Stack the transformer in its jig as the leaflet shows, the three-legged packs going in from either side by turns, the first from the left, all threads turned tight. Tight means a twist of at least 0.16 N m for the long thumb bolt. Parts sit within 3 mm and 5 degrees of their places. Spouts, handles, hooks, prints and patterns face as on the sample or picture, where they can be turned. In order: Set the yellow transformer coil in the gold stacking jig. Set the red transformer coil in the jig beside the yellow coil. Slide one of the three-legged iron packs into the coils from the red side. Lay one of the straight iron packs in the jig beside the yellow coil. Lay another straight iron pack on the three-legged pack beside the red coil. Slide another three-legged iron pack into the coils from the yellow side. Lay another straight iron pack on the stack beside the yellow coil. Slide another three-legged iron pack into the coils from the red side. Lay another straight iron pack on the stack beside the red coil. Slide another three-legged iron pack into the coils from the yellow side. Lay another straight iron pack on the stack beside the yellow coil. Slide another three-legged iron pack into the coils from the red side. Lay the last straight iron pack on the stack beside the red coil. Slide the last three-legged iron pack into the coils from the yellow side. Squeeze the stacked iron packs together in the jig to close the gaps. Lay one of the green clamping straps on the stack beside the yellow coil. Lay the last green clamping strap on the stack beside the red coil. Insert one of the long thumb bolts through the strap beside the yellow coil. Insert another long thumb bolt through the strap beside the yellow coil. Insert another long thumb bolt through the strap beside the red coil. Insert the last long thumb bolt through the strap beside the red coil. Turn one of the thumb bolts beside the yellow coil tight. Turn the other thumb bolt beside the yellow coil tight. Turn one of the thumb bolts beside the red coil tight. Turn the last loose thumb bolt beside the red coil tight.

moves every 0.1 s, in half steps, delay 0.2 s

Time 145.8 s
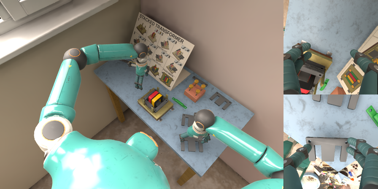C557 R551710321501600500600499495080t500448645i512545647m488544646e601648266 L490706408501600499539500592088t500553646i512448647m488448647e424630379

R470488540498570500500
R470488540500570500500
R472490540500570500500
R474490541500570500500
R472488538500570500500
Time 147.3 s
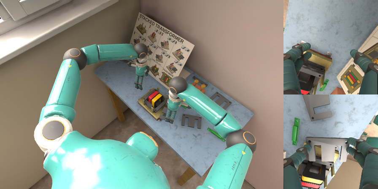C557 R527702354499600499454499411080t500448645i512545647m488544646e576654299 L490706408500600500539500592088t500553646i512448647m488448647e424630379

R485506517500532500500
R491504512500520500500
hold
hold
hold
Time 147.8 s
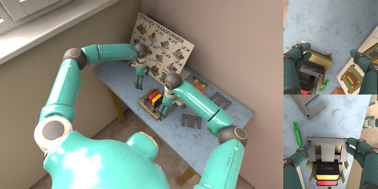C557 R524703358499600499432499426080t500448645i512545647m488544646e572655301 L490706408500600500539500592088t500553646i512448647m488448647e424630379

R494508504500500498500
R488516507
R481512515500500498500
R481504519
R481498521
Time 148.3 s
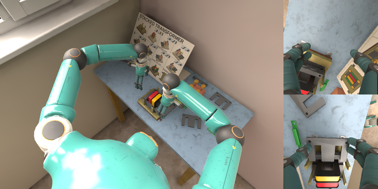C557 R523705359500600499432499427080t500448645i512545647m488544646e570656302 L490706408500600500539500592088t500553646i512448647m488448647e424630379

R481498521
R483498517
R487502513t500539494i500471495
R494502508t500531497i500479498m500480498
Rt500514500i500494500m500495500
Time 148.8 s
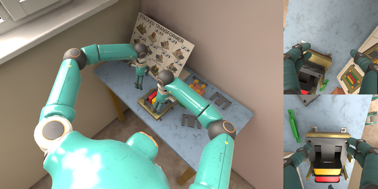C557 R517706365501600499432500426080t500448645i512545647m488544646e563655307 L490706408500600500539500592088t500553646i512448647m488448647e424630379

Rt500501501i500505500m500506500
Rt500499501i500506500m500507500
Rt500499500i500506499m500508499
Rt500499500m500504500
R500500500i500501500
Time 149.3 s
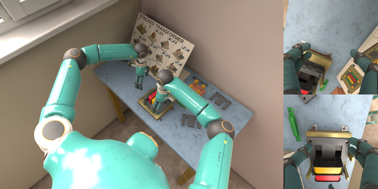C557 R517705365501600499432500426084t500448646i512549647m488549647e563654307 L490706408500600500539500592088t500553646i512448647m488448647e424630379

hold
hold
R500498500
hold
R500496500
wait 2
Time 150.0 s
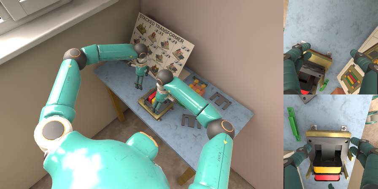C557 R517705365501600499432500426087t500448646i512551647m488551647e563654307 L490706408500600500539500592088t500553646i512448647m488448647e424630379

hold
R510496493t500505500i500496500m500495500
R523494483500498500500
R531498476502496500500t500501500i500501500m500500499
R532504474502496500500t500506500i500496500m500496500
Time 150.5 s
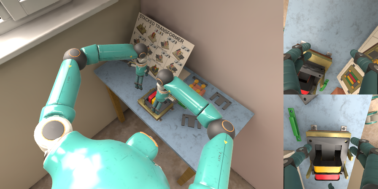C557 R518704365501600499432500426086t500448646i512551647m488551647e564654307 L490706408500600500539500592088t500553646i512448647m488448647e424630379

R521512481t500500499i500498500m500499500
R508518492t500504500i500495500m500494500
R498516504t500512499i500489499m500488499
R489510511t500499500i500500499m500501500
R485504515i500502500
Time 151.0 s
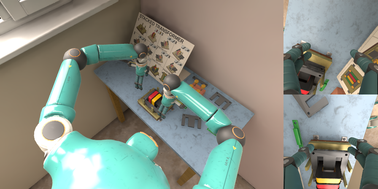C557 R524706360501600500434501425076t500453645i512547647m488546646e571656302 L490706408500600500539500592088t500553646i512448647m488448647e424630379

R485502515
R485500517t500496500
R485500517
Ri500501500
R496498504
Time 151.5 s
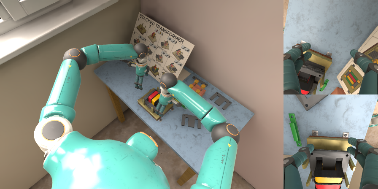C557 R520708364501600500434500425076t500453645i512546647m488546647e565656305 L490706408500600500539500592088t500553646i512448647m488448647e424630379

hold
R500500500
R502500500 L498498506
R504492496 L492496530
R508482492 L485496555
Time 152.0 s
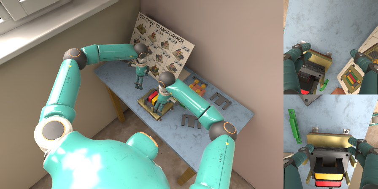C557 R519708365501600500434500425077t500452645i512546647m488547646e565655306 L490706408500600500539500592088t500553646i512448647m488448647e424630379

R517484483 L482500567500500502500
R530490470 L482504565
R549494451 L490502539
R564494440 L497500514
R570498432
